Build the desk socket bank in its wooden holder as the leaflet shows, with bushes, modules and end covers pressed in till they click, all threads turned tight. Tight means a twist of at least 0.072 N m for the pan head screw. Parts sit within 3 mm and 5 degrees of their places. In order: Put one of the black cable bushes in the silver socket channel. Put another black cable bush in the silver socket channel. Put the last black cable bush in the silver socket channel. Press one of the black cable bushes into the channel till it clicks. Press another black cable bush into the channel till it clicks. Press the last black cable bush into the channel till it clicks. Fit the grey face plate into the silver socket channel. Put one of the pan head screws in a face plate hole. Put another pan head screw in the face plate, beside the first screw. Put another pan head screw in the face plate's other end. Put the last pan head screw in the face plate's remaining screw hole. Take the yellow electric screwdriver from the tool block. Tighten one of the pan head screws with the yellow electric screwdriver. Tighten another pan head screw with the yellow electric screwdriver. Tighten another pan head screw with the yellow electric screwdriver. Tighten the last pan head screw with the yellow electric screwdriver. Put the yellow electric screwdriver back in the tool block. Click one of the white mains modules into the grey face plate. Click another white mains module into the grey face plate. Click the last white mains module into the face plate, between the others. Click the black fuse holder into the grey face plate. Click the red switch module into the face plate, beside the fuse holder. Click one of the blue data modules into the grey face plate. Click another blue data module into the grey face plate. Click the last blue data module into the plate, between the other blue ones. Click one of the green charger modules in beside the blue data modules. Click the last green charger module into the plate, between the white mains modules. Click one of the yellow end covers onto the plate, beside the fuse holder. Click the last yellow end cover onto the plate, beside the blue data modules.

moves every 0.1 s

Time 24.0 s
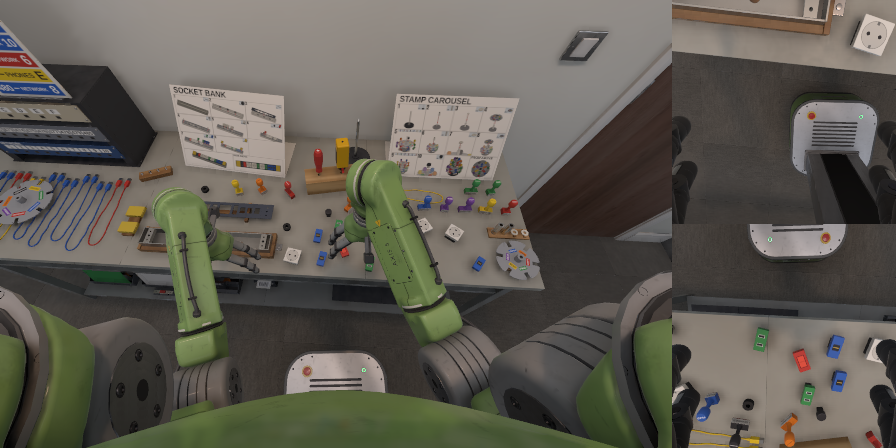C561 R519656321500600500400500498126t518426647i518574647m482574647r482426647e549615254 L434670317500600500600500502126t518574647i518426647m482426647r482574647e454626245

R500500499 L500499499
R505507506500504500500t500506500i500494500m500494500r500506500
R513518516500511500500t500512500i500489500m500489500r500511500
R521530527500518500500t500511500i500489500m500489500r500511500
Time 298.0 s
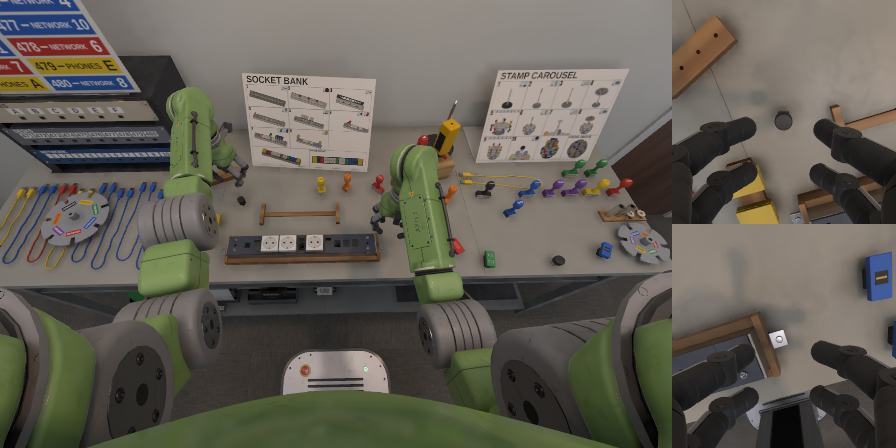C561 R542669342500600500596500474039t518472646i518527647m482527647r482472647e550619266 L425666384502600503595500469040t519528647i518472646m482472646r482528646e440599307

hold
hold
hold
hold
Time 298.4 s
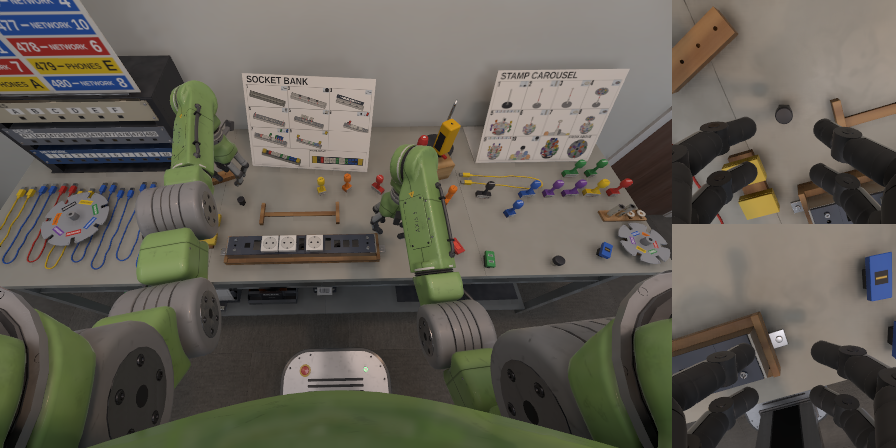C561 R542669342500600500596500474039t518472646i518527647m482527647r482472647e550619266 L425666384500600500595500469040t519528647i518472646m482472646r482528646e441597309

L498509491
L495520483t500495499i500507499m500506499r500494499
L495534482t500499500i500501500m500501500r500499500
L497540487
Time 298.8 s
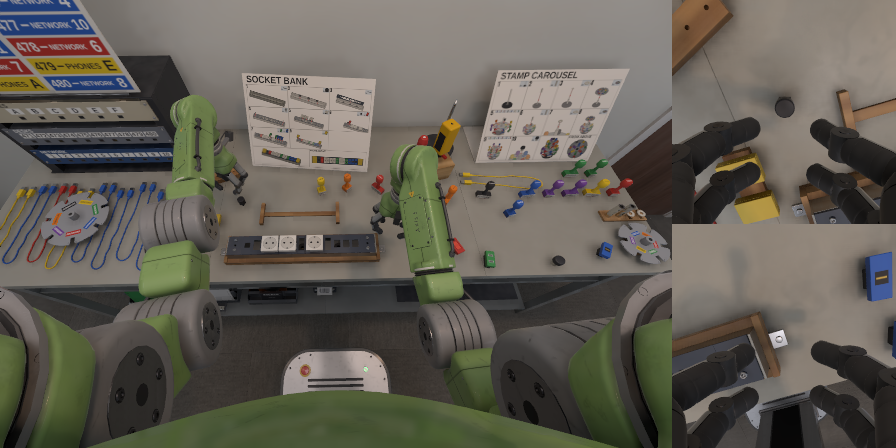C561 R541669342500600500596500474039t518472646i518527647m482527647r482472647e550619266 L423673380500600500595500469034t519525646i518476646m482475646r482525646e440603304

L498539492e499518499
L499530496e499513501
L500517498e499508502
Li500499500
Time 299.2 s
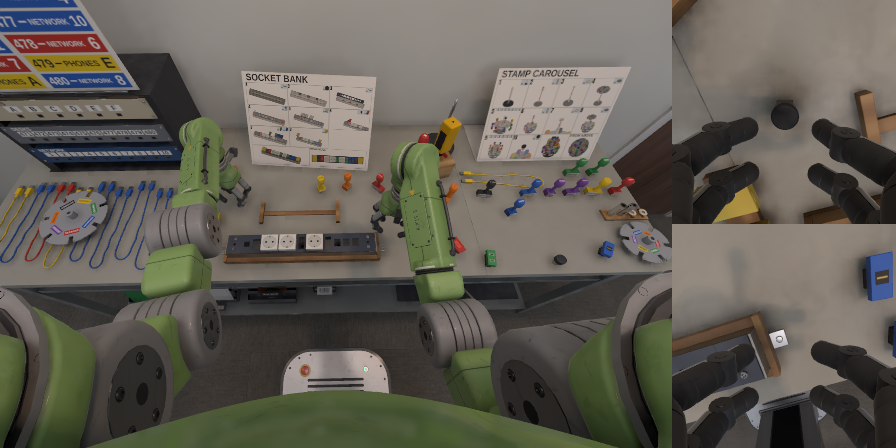C561 R542668342500600500596500474039t518472646i518527647m482527647r482472647e550618266 L423685378500600500595500469037t519527646i518474646m482474646r482526646e440607304

hold
hold
hold
L501506499500499500500
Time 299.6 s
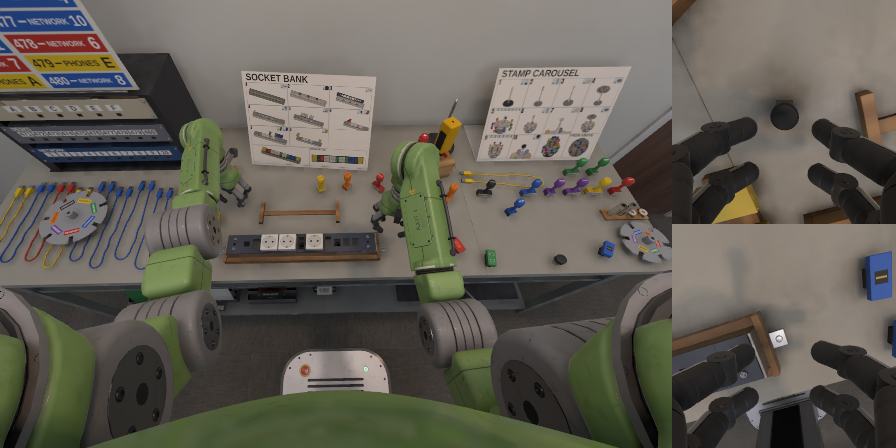C561 R541667342500600500596500474039t518472646i518527647m482527647r482472647e550618267 L423685378500600500595500469038t519527646i518473646m482474646r482526646e440607304

L501513500
L501516499500499500500
L500513499
L500508498
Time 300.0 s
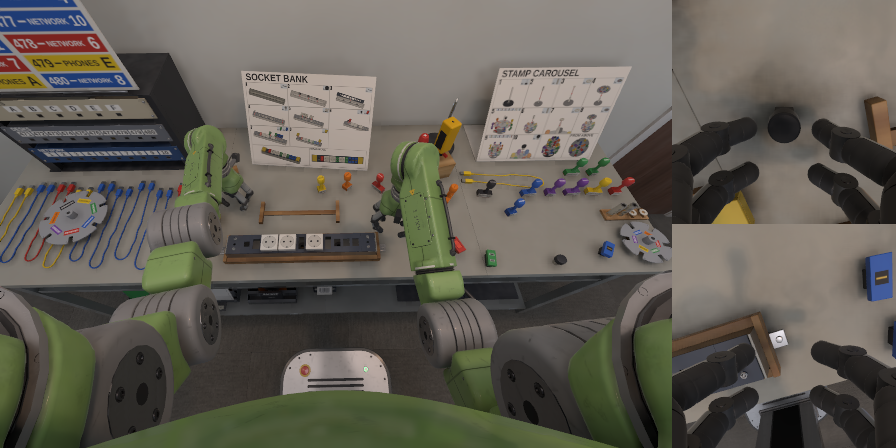C561 R542668342500600500596500474039t518472646i518527647m482527647r482472647e550618266 L423691378500600500595500470038t519527646i518473646m482474646r482526646e440608305

hold
hold
hold
L501499499t500498500i500502500m500502500r500498500
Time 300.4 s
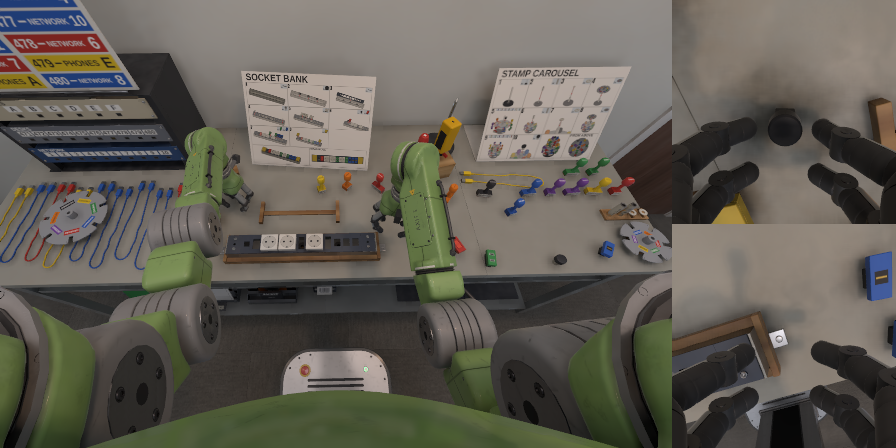C561 R542667342500600500596500474039t518472646i518527647m482527647r482472647e550618266 L423692378500600500595500470038t519527646i518473646m482474646r482526646e440608305

Lt500495500i500505500m500504500r500496500
L501499499m500504500
Lt500495500i500505500m500504500r500496500
Lt500495500i500505500m500504500r500496500
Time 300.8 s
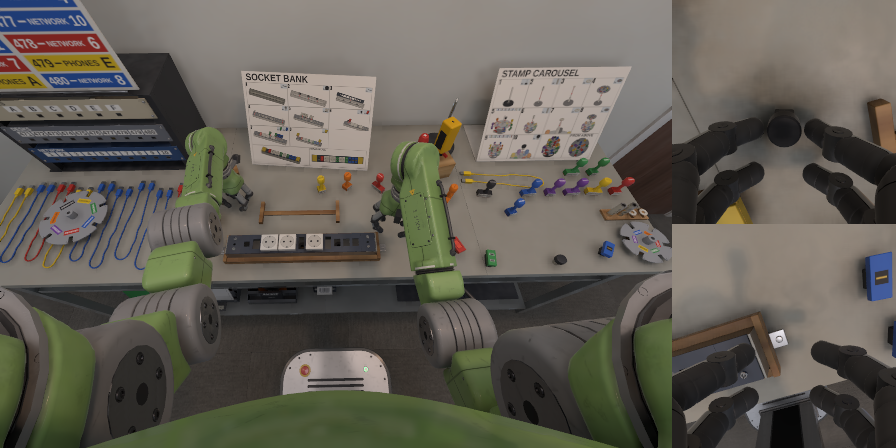C561 R542667342500600500596500474039t518472646i518527647m482527647r482472647e550618266 L423692378500600500595500470026t519521646i518479646m482478646r482522646e440608305

Lt500495500i500505500m500504500r500496500
Lt500495500i500505500m500504500r500496500
Lt499500500i500500501m500504500r500496500
Lt500501500i500499500m500504501r500496501
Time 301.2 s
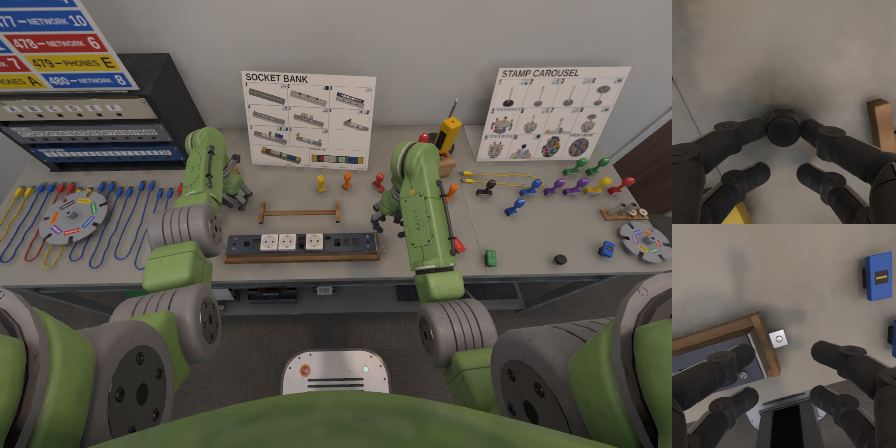C561 R542667342500600500596500474039t518472646i518527647m482527647r482472647e550618266 L423691378500600500595500470022t518518647i518481647m482483646r482517646e440608305

Lm500504500r500496500
Li500500499m500505500r500495500
Lm500506500r500495500
Lr500495500
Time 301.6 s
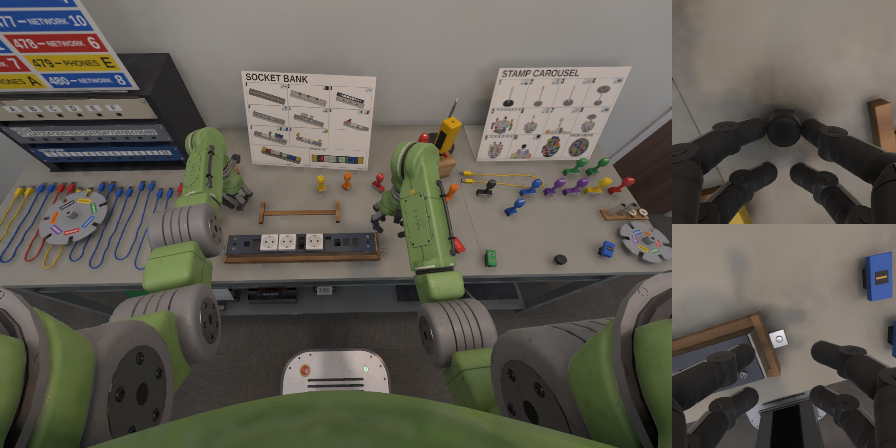C561 R542667342500600500596500474039t518472646i518527647m482527647r482472647e550618266 L423692378500600500595500470023t518519647i518480646m482489647r482512647e440608305

Lm500505500r500495500
Lm500506500r500495500
Lr500495500
Lt500497499i500503499m500503498r500497498
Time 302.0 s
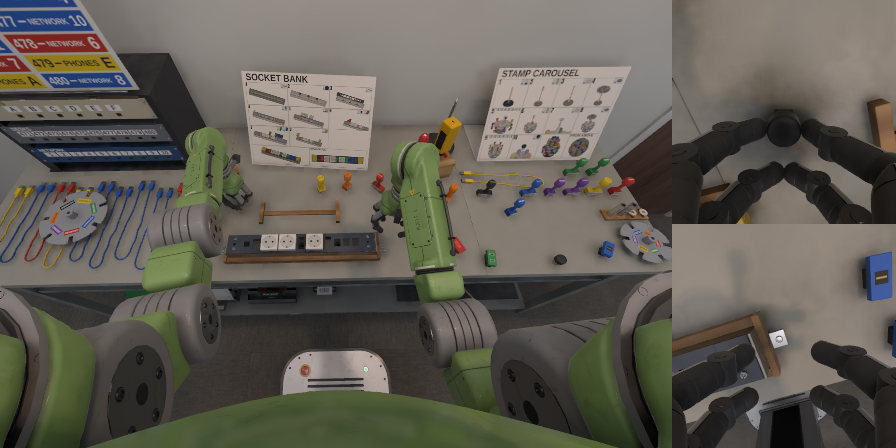C561 R542667342500600500596500474039t518472646i518527647m482527647r482472647e550618266 L423692378500600500595500470023t518519647i518480646m482493647r482507647e440608305

Lt500493498i500509498m500507496r500492496
Lt500491497i500511497m500510495r500490495
hold
Lt500493498
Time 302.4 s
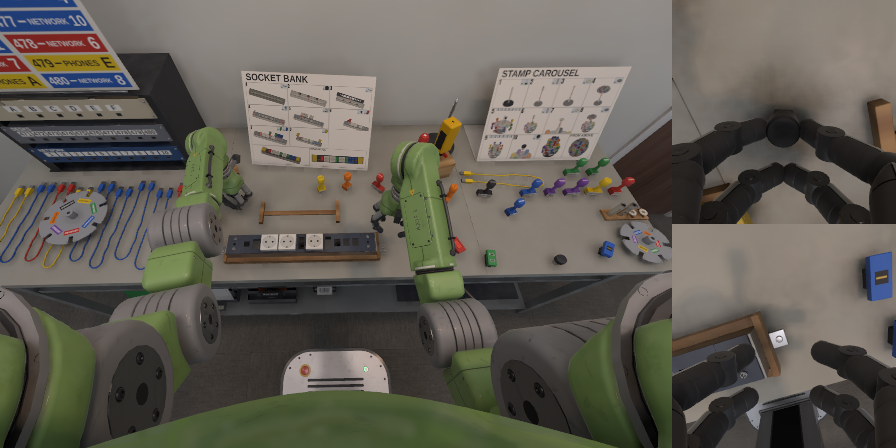C561 R542667342500600500596500474039t518472646i518527647m482527647r482472647e550618266 L423692378500600500595500470019t518516646i518482646m482494646r482506646e440608305

hold
hold
hold
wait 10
L501497499
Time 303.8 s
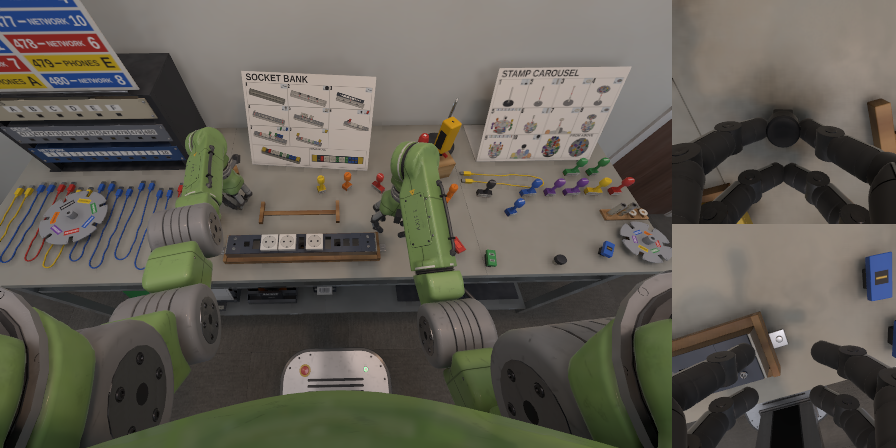C561 R542667342500600500596500474039t518472646i518527647m482527647r482472647e550618266 L423692378500600500595500470019t518516647i518482646m482494646r482506646e440608305

L501493499
L500480499
L500466498
L501453495500503500500
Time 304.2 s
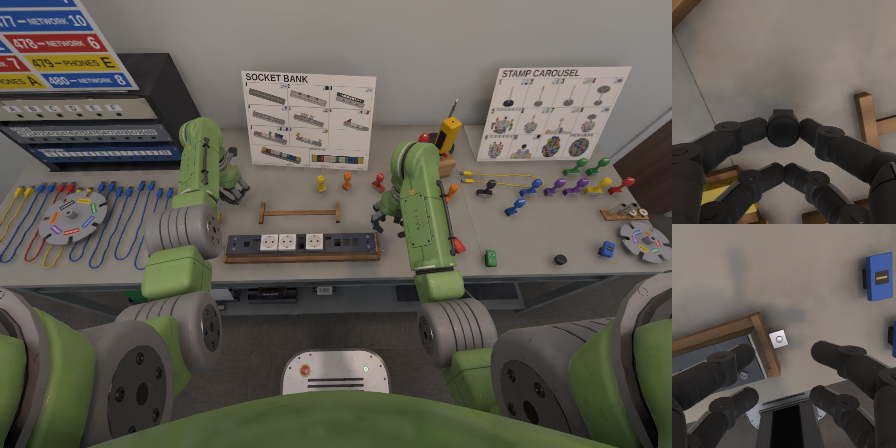C561 R542668342500600500596500474039t518472646i518527647m482527647r482472647e550618266 L423682378500600501595500470019t518516647i518482646m482494646r482506646e440606303

L503449490500508500500
L506458479499519500500e505497481
L509473468499529499500e507508473
L511486460499535499500e508515466
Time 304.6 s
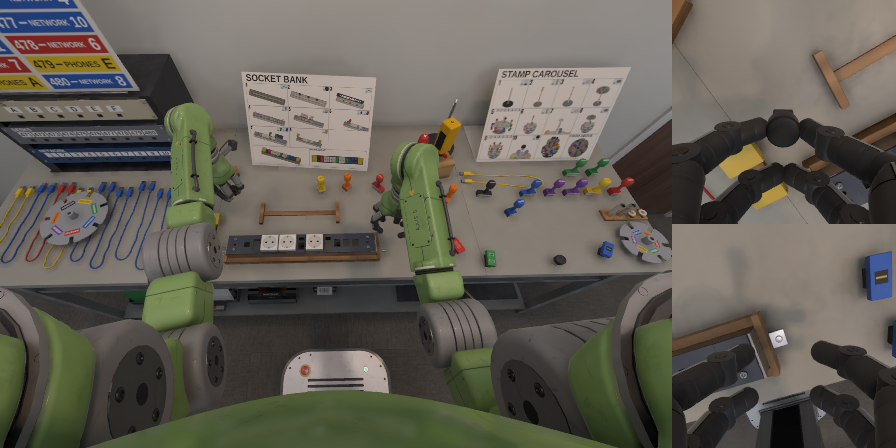C561 R541668342500600500596500474039t518472646i518527647m482527647r482472647e550619266 L426667369500600502582501442019t518516647i518482646m482494646r482506646e442607294

L511494457499536500500
L511499455498536500500
L511502456498536500500
L512507457499536500500
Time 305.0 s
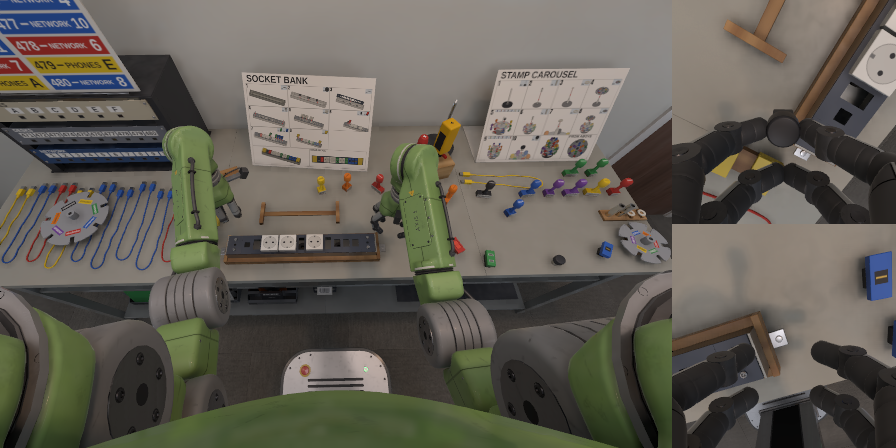C561 R542669343500600500596500474039t518472646i518527647m482527647r482472647e550619267 L430667351500600501543501410019t518516647i518482646m482494646r482506646e446614278

L512513459499535500500
L509519466498532500500
L506522475498528500500
L504516487499517499500
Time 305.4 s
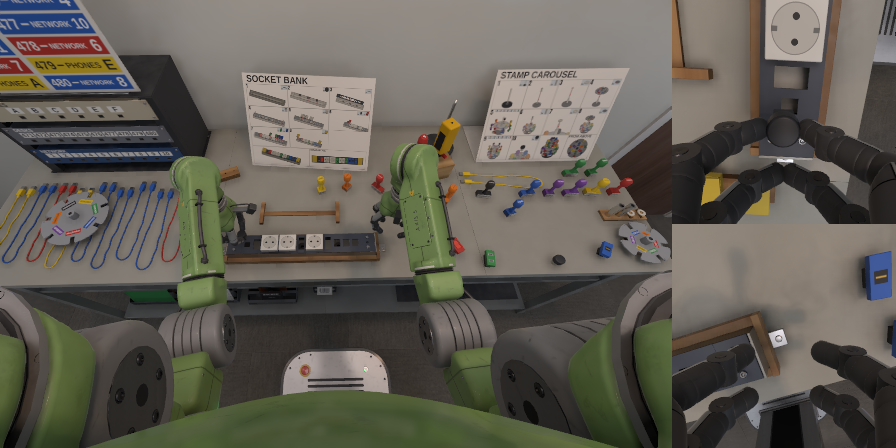C561 R541669343500600500596500474039t518472646i518527647m482527647r482472647e550619267 L433675339500600500501500400019t518516647i518482646m482494646r482506646e449620265

L502507495
hold
hold
L501508498
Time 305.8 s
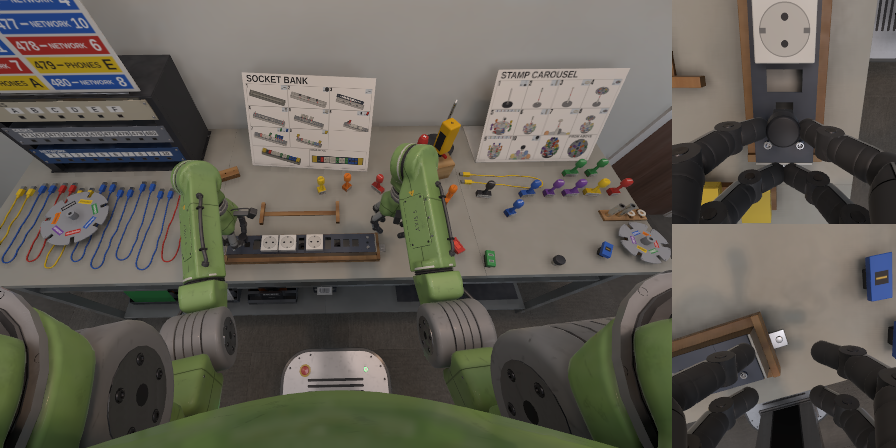C561 R541669343500600500596500474039t518472646i518527647m482527647r482472647e550619267 L433676339501600500500500400019t518516647i518482646m482494646r482506646e449621263

L501515498500498501500
L500513498
hold
hold
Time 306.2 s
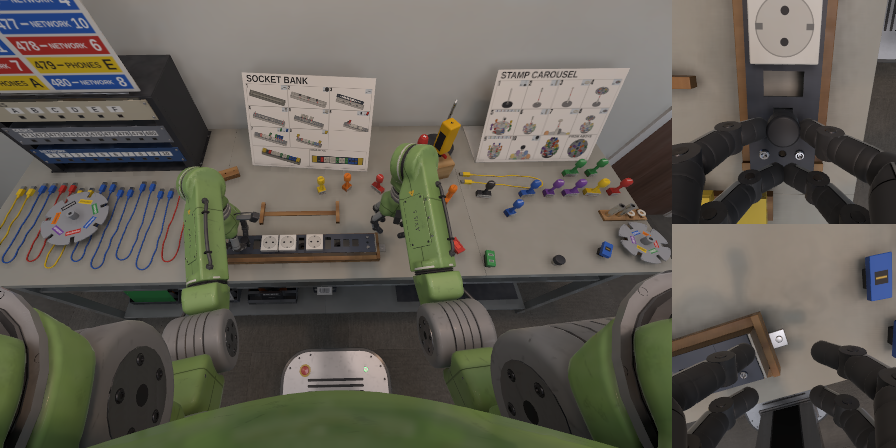C561 R541669343500600500596500474039t518472646i518527647m482527647r482472647e550619267 L433680338500600500501500400019t518516647i518482646m482494646r482506646e450623263

hold
L500500499
L500501499
L500505499
L500508499
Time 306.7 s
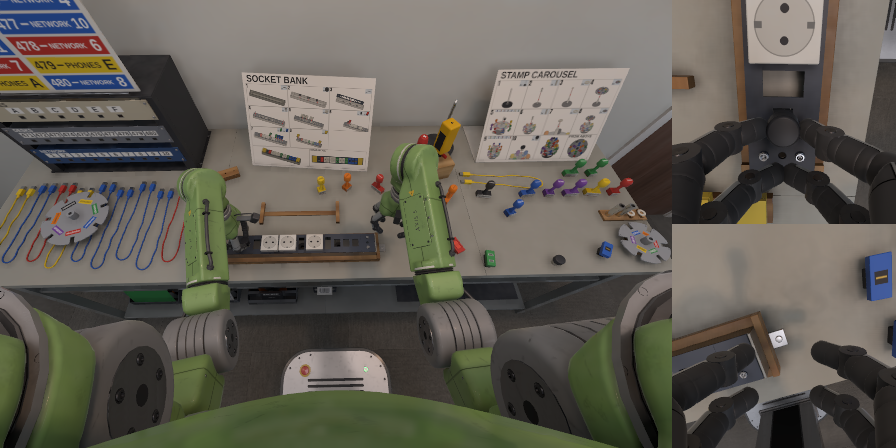C561 R541669343500600500596500474039t518472646i518527647m482527647r482472647e550619267 L433682338500600500501500400019t518516647i518482646m482494646r482506646e450623263

hold
L500502499
hold
hold
Lt500495498i500508497m500507497r500494497
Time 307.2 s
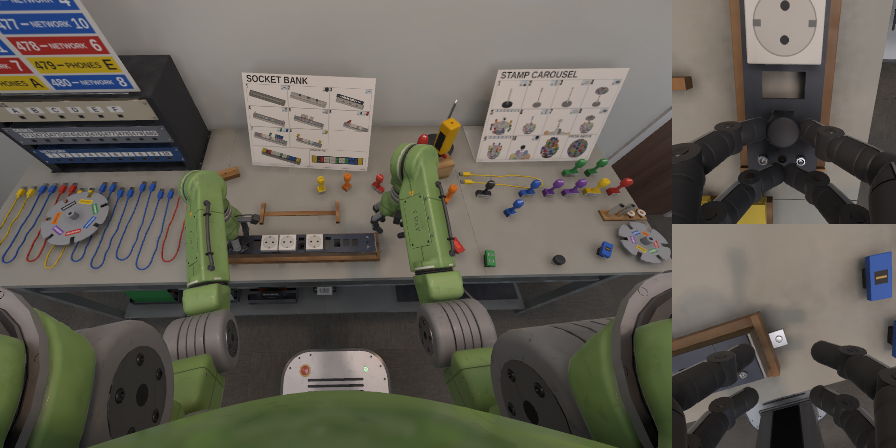C561 R541669343500600500596500474039t518472646i518527647m482527647r482472647e550619267 L433683338500600500501500400019t518517647i518482646m482494646r482506646e450624263

Lt500498499i500503499m500502499r500498499
Lt500501500i500499500m500499500r500501500
Lt500501500i500499500r500501500
Lt500502500i500498500m500498500r500502500
Lt500502500i500498500m500498500r500502500
Lt500506500i500494500m500493500r500507500
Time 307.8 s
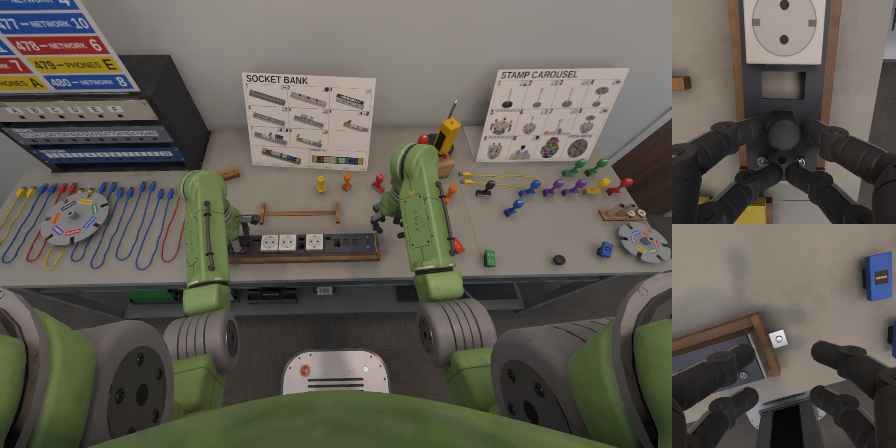C561 R541669343500600500596500474039t518472646i518527647m482527647r482472647e550619267 L433683338500600500501500400025t518520647i518479646m482491646r482509646e450624263

Lt500507500i500493500m500485500r500514500
Lt500504500i500495500m500486500r500513500
Li500499500
Lt500499500i500502500
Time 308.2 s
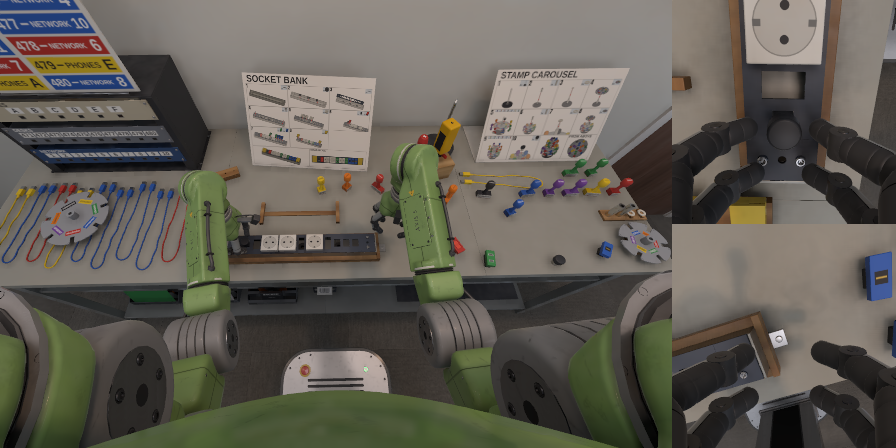C561 R541669343500600500596500474039t518472646i518527647m482527647r482472647e550619267 L433683338500600500501500400036t518525647i518474646m482477646r482522646e450624263

Li500503500
Lr500501500
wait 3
L501498499
L501495499
L500491499
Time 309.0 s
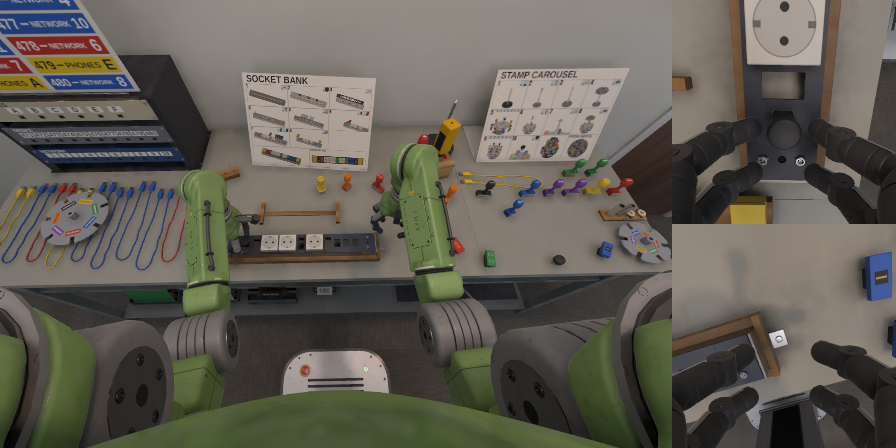C561 R541669343500600500596500474039t518472646i518527647m482527647r482472647e550619267 L433682338500600500501500400032t518524647i518476646m482477646r482524646e450623263

L500489500
L500489500e499499502
Le499500502
L500497499
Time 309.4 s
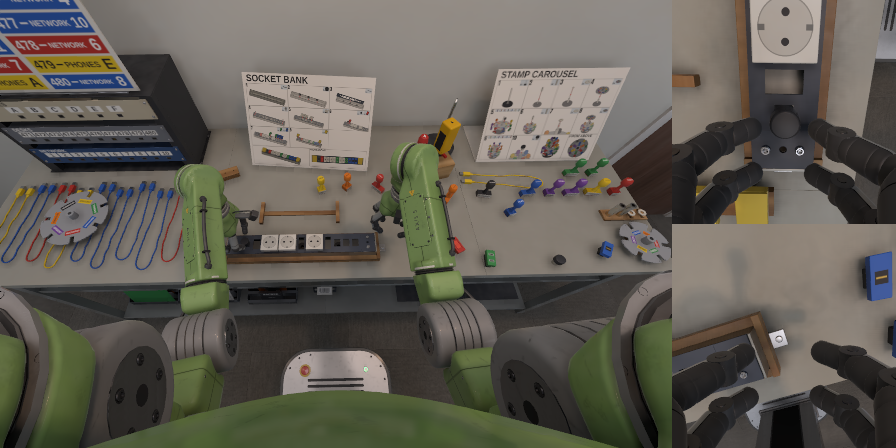C561 R541668343500600500596500474039t518472646i518527647m482527647r482472647e550619267 L433678338500600500501500400032t518524647i518476646m482477646r482524646e450622263

hold
hold
L501499499500500501500t500497500i500502500m500502500r500498500
L501498499500500503500t500495500i500504500m500504500r500496500
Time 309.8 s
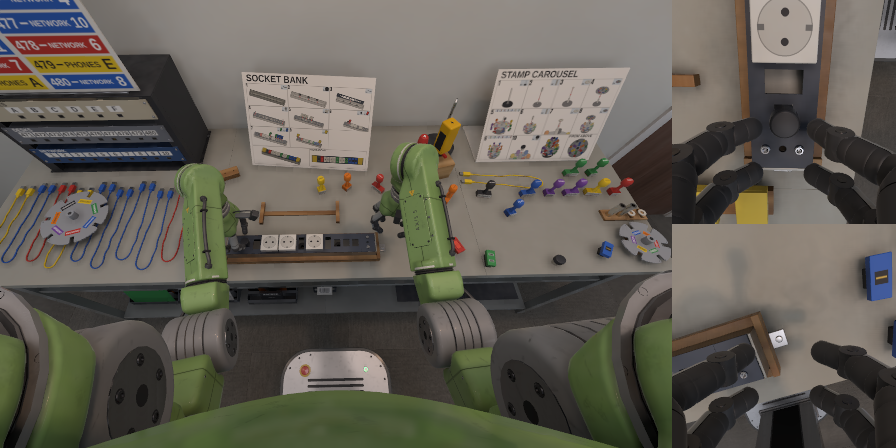C561 R541668343500600500596500474039t518472646i518527647m482527647r482472647e550619267 L433678338499600500501500400029t518522647i518477646m482477646r482523646e450622263

L501498500500500504500t500495500i500504500
L500498500500500504500t500495500i500504500m500504500r500496500
L501498500500500504500t500495500i500504500m500504500r500496500
L501498499500499504500t500495500i500504500m500504500r500496500
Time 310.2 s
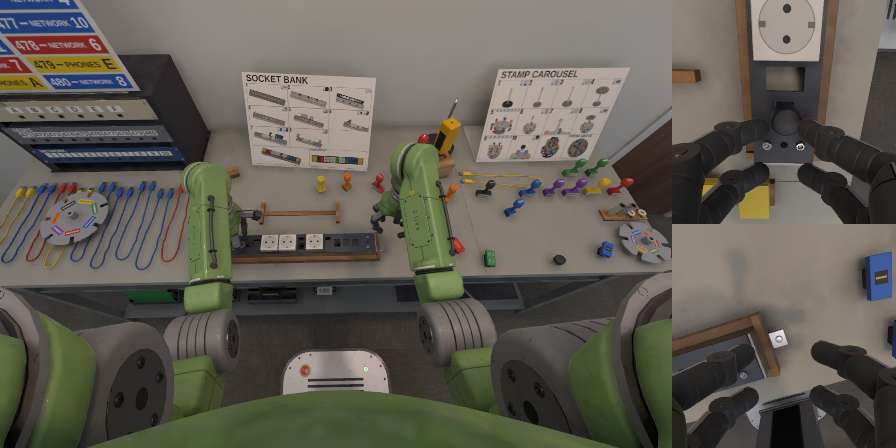C561 R541668343500600500596500474039t518472646i518527647m482527647r482472647e550619267 L433677339493600500501500400018t518516647i518482646m482482646r482518646e450622263

Lt500495500i500504500m500504500r500496500
L500501499500500501500t500495500i500504500m500504500r500496500
L500506499t500495500i500504500m500504500r500496500
L500510499t500495500i500504500m500504500r500496500
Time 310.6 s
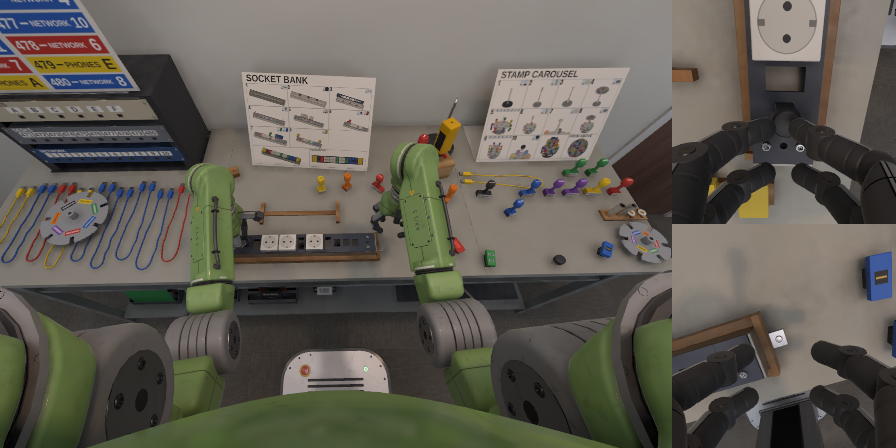C561 R541668343500600500596500474039t518472646i518527647m482527647r482472647e550619267 L433679339491600499501500400009t519511647i518487646m482487646r482513646e451623263

L500513499t500495500i500504500m500504500r500496500
L500516500t500493499i500504500m500504500r500496500
L500520500i500499500m500504500r500496500
L499525500i500499500m500504500r500496500
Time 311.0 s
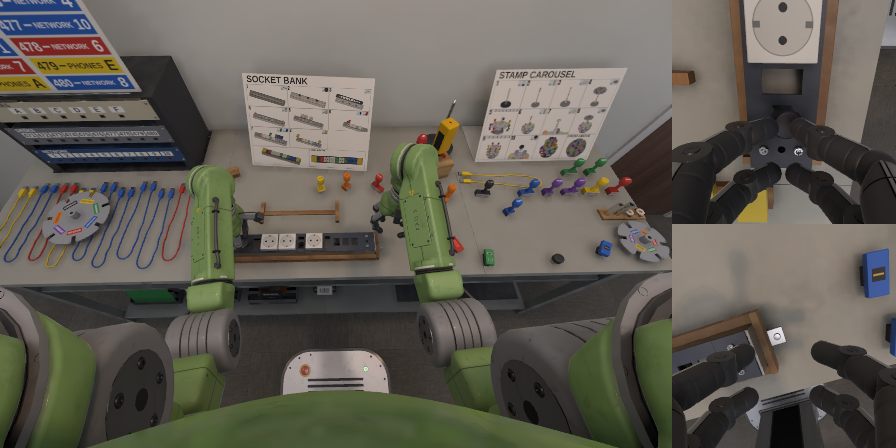C560 R541668344500600501596501474039t518472646i518527647m482527647r482472647e549619269 L433680340492600500501500400007t518511647i518488646m482491646r482509646e450623266

L499525501m500504500r500496500
L499525502t500495500m500504500r500496500
Lt500499500m500501500r500499500
Lt500494498i500508497m500508496r500492496
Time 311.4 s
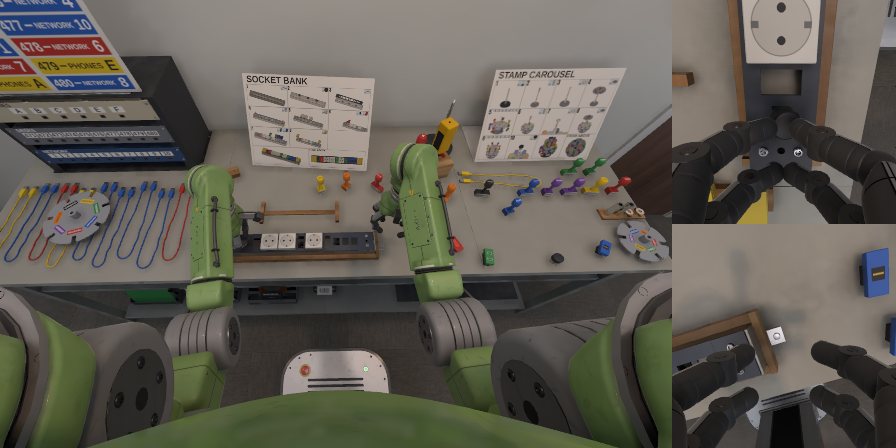C560 R541668344500600501596501474039t518472646i518527647m482527647r482472647e549619270 L432680341493600500500500400008t518511646i518488646m482493647r482507647e449623267

L499523501
L499516500
L500509500
L500502500
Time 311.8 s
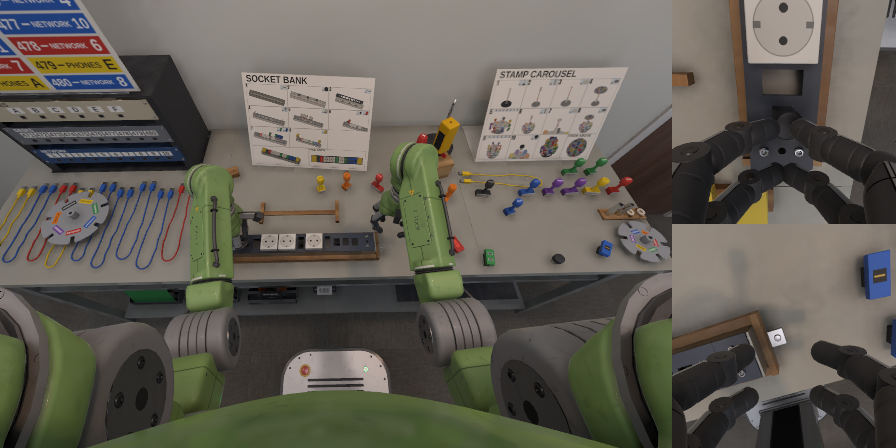C561 R541668343500600500596500474039t518472646i518527647m482527647r482472647e550619268 L433680339493600499501499400006t518512646i518489645m482494646r482506646e450623265

L499494500
L499486500
L500480500t500493497i500507498m500508496r500492496
L501484498t500495498i500506498m500510495r500490495
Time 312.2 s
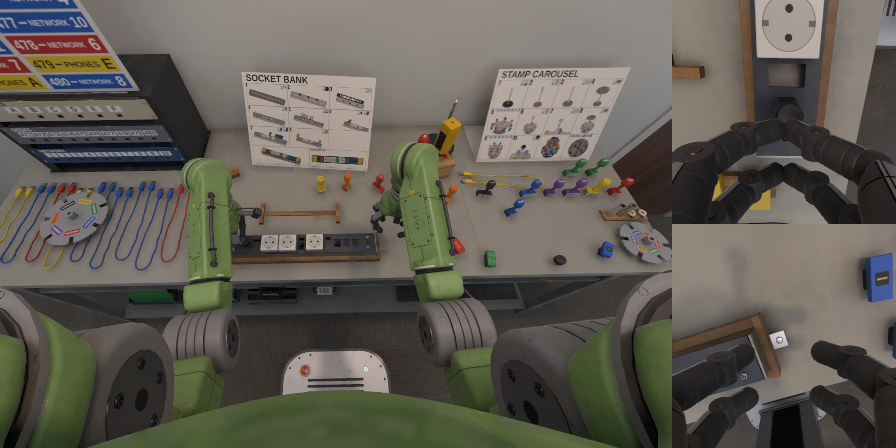C561 R542668343500600500596500474039t518472646i518527647m482527647r482472647e550619267 L433674338492600500502500400000t518506645i518493644m482494646r482506646e451621263

Lt500495498i500507498m500512495r500488495
Lt500494497i500508496m500513494r500487494
Lt500493497i500509496m500514494r500486494
Lt500492496i500511495m500516492r500484492
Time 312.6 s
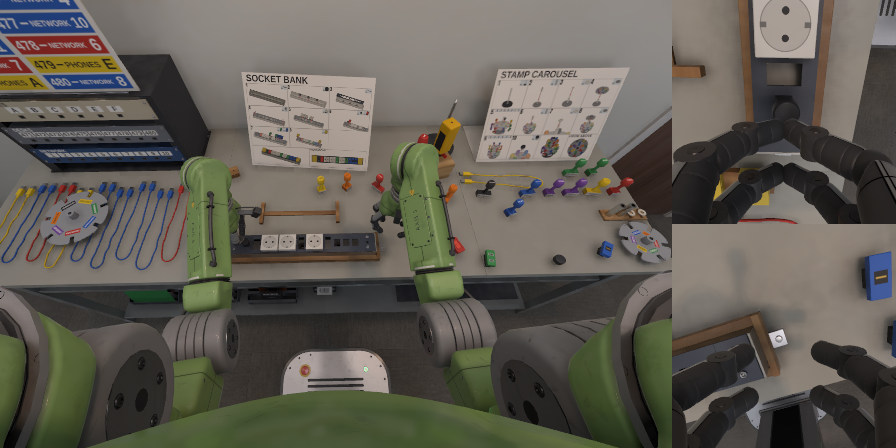C561 R541668343500600500596500474039t518472646i518527647m482527647r482472647e550619267 L433673339491600500502500400000t518505645i518494644m482495646r482506646e451621263

L500506499
L499515499t500499500i500501500m500505498r500495498
L499516499t500501500i500499500m500503498r500497498
L500509500i500499500
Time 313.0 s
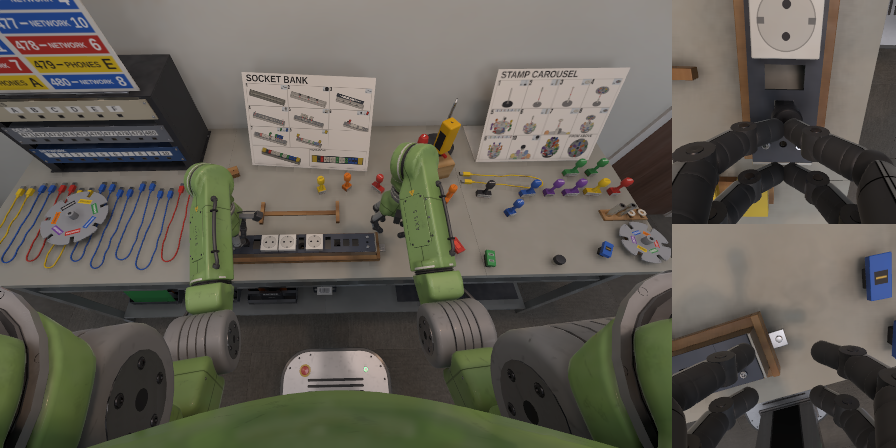C561 R541668343500600500596500474039t518472646i518527647m482527647r482472647e550619267 L433678339491600500502500400000t518506645i518492645m482494646r482506646e451622263

L501504500m500504498r500496498
L501503500t500490495i500513494m500517491r500483491
L500505500t500485492i500520489m500524486r500476486
L500507500i500520489m500525486r500475486
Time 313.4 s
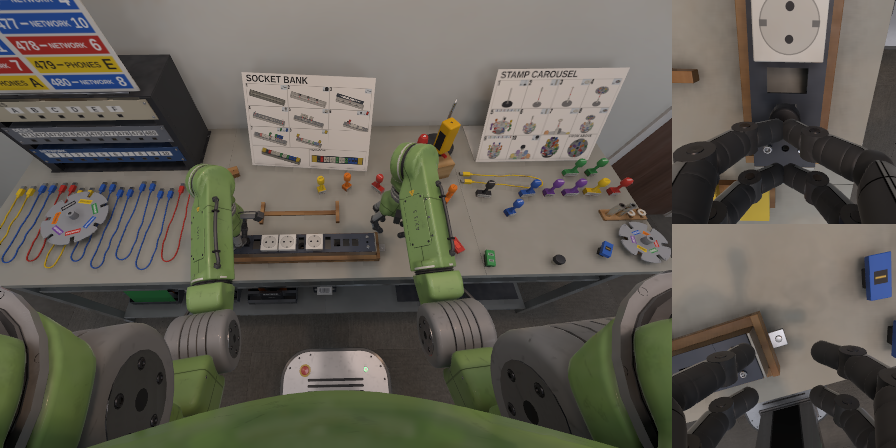C561 R541668343500600500596500474039t518472646i518527647m482527647r482472647e550619267 L433680339492600500502500400000t519504644i518494644m482495645r482505645e450623264

L499509499500500501500t500486493i500521489m500525486r500475486
L499510499t500506503i500495503m500497502r500503502
L500509499t500501503i500499503m500501501r500499501
Li500501502
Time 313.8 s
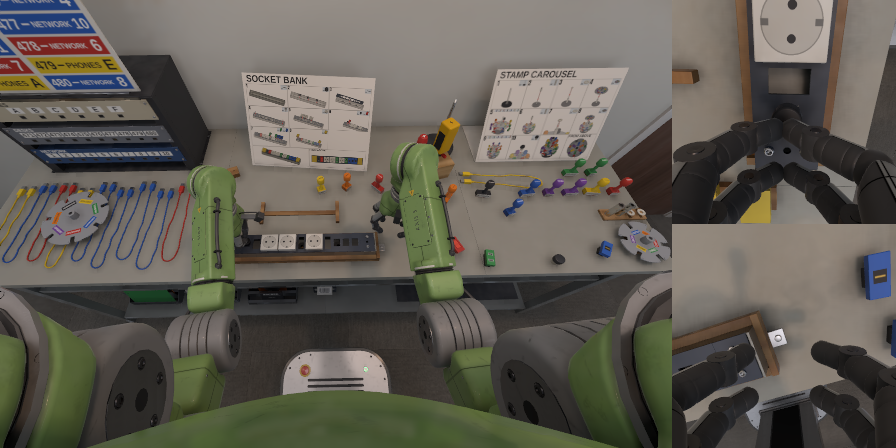C561 R541668343500600500596500474039t518472646i518527647m482527647r482472647e550619268 L433680340491600501501501400000t519505645i518492646m482493647r482507647e450623265

hold
R499500501 Lt500499501i500504500
Lt500487494i500521489m500524487r500476487
L499512498t500474483i500538472m500541469r500459469
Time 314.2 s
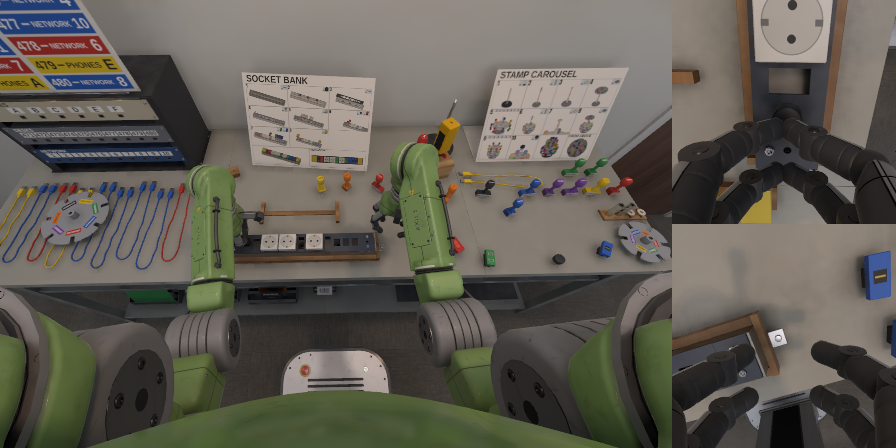C561 R541668343500600500596500474039t518472646i518527647m482527647r482472647e550619268 L433680340492600500501501400000t519504645i518494646m482495647r482505647e450623265

L499515498t500466473i500547456m500549453r500451453
L499517499i500546458m500548454r500452454
L499519499499499501500t500468475i500546459r500453455
L499519498i500545460m500548455
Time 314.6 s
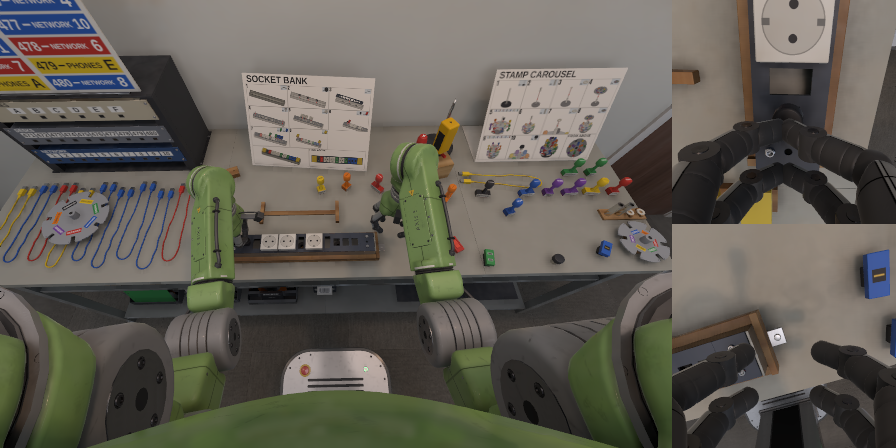C560 R541668344500600501596501474039t518472646i518527647m482527647r482472647e549619269 L432681341492600501501501400000t519503643i518495644m482496646r482504646e450623266

Lt500468477
hold
hold
L500512498
L500506497
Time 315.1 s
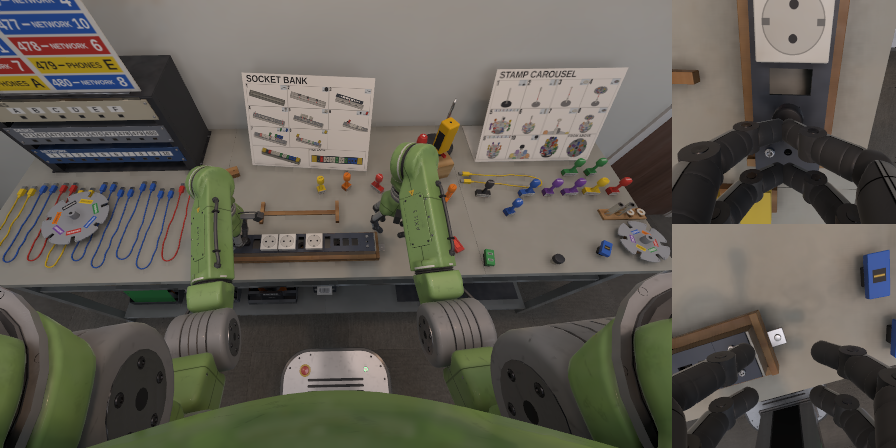C561 R541668343500600501596500474039t518472646i518527647m482527647r482472647e550619268 L433681341492600501502501400000t519503643i518495644m482496646r482504646e450623265

L500500497
L500492497
L500482497t499468476
L500474497i500545460
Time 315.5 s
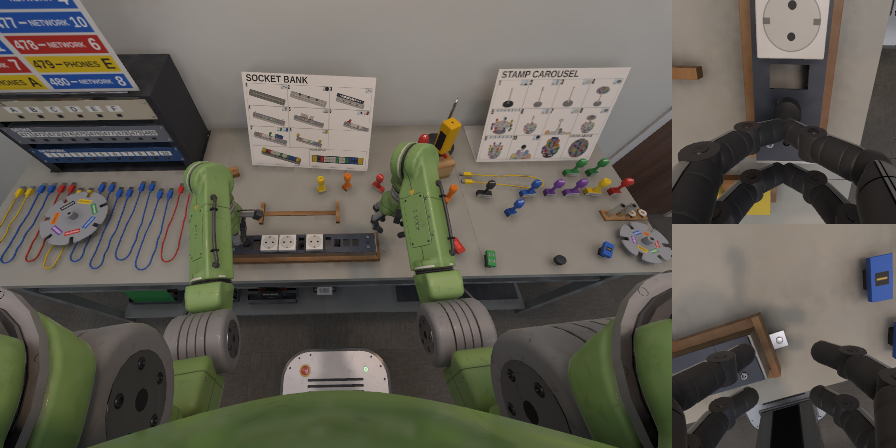C561 R542668343500600500596500474039t518472646i518527647m482527647r482472647e550619267 L433676339491600500502500400000t518504644i518495644m482496646r482504646e451622263

L501482497
hold
hold
hold
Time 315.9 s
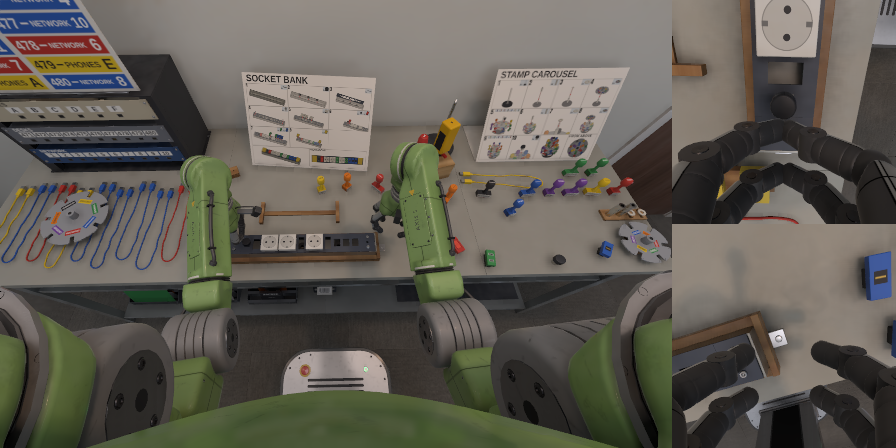C561 R541668343500600500596500474039t518472646i518527647m482527647r482472647e550619267 L433673339491600500502500400000t518504644i518495645m482496646r482504646e451620263

hold
Lt500472481i500540468m500543464r500458464
Lt500478485i500533476m500536472r500464472
Lt500484490i500525484m500528480r500472481
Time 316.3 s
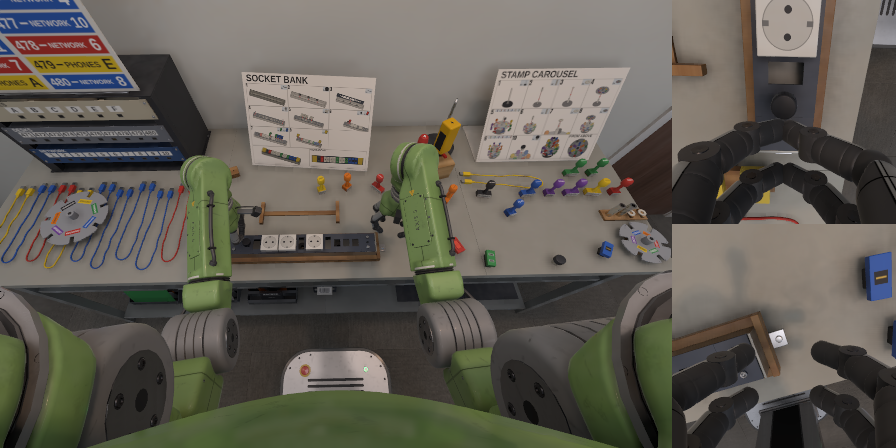C561 R541668343500600500596500474039t518472646i518527647m482527647r482472647e550619267 L433673339491600500502500400000t518504644i518495645m482495646r482504646e451620263

L501500500t500491495i500516491m500520488r500481488
Lt500498498i500507496m500510494r500491494
Lt500503500i500499500m500502498r500499498
L500501499i500498500m500501498
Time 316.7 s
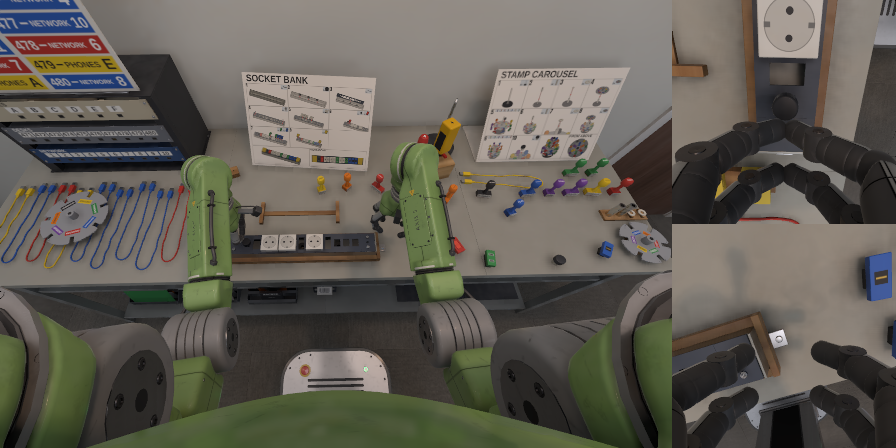C561 R541668343500600500596500474039t518472646i518527647m482527647r482472647e550619267 L433673339491600500502500400000t518507644i518493645m482494646r482507645e451620263

L500506498r500498499
L499512498t500494497i500509496m500511494r500489494
L499515498t500479488i500529481m500530479r500470479
L500515499t500469477i500541464m500542461r500458461
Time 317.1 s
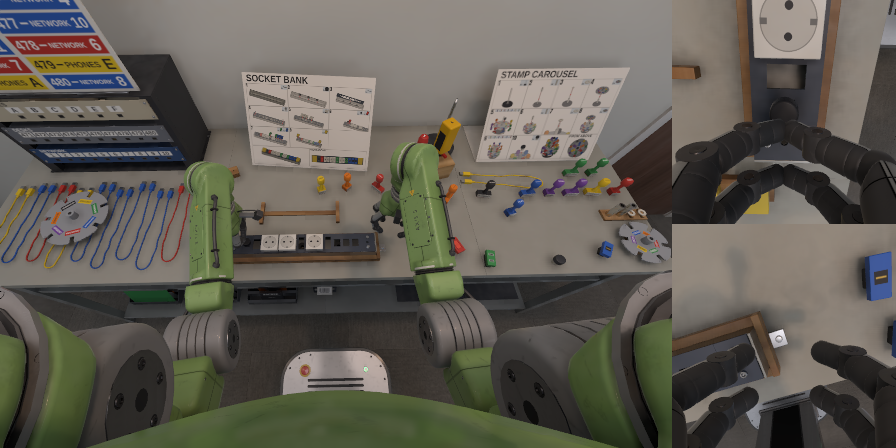C561 R541668343500600500596500474039t518472646i518527647m482527647r482472647e550619267 L433678339491600499502500400000t518505643i518495644m482495644r482505644e451622263

L500511498t500474482i500535471m500537469r500463469
L500505499t500481487i500528480m500529478r500471478
L500503499t500488492i500520487m500521486r500479486
L500503499t500495496i500511494m500512493r500488493
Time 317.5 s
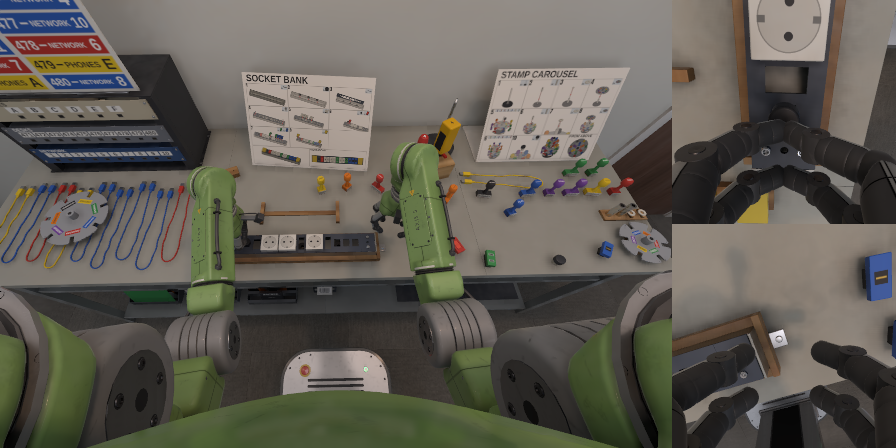C561 R541668343500600500596500474039t518472646i518527647m482527647r482472647e550619267 L433681339491600500502500400000t518505642i518495643m482495643r482505643e451623263

L500505498t501491495i500515492m500517491r500484491
L500508498t501478486i500532477m500534475r500466475
L500510498t500469478i500541464m500544461r500456461
L500513498m500544461
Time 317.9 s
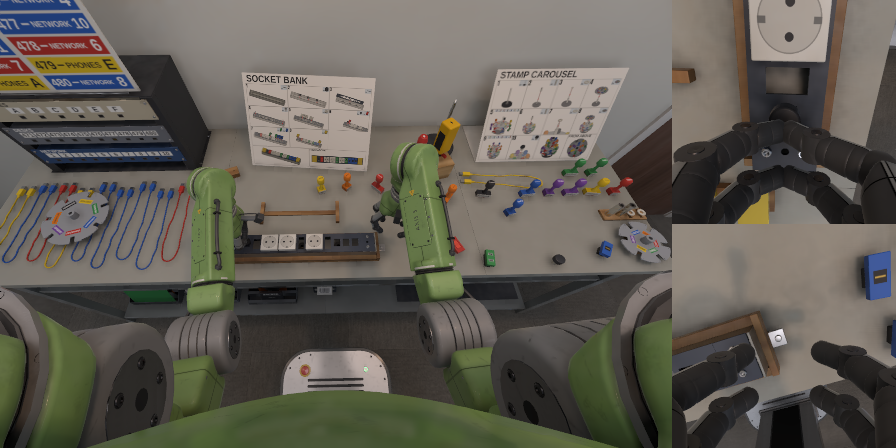C561 R541668343500600500596500474039t518472646i518527647m482527647r482472647e550619268 L433681340491600501502501400000t518504641i518495642m482496642r482504642e450623264

L500516498t500470479i500542464r500456462
L500518498m500545462
Lt500469480i500543465r500455462
Lm500545461r500455461
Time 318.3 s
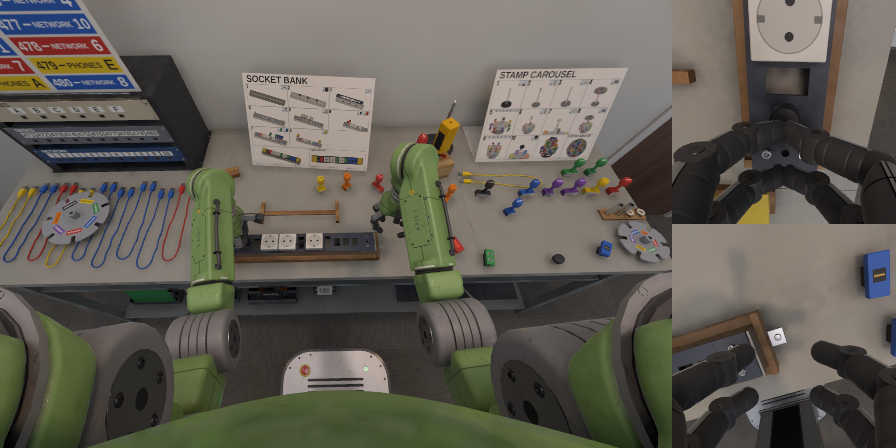C560 R541668344500600501596500474039t518472646i518527647m482527647r482472647e549619269 L433682341492600501502501400000t518503641i518495642m482496644r482505644e450623265

Lm500546460r500454460
Li500544464m500546459
hold
L500517498t500469479r500453459
L500517497m500547458
Li500545463
